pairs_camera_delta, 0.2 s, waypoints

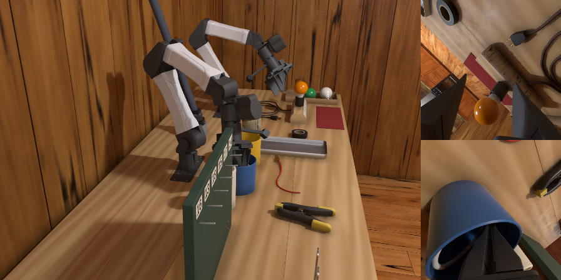R 100 94 1201, 6 99 -8, 68 -10 -72, 1. L 294 -207 1761, 54 84 0, -16 11 98, 75. Camera 613, 0 -92 -39

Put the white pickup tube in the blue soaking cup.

R: position x=+1 y=+7 z=+1 rotation rx=+0.0 ry=+5.6 rz=+1.9 grip=-1
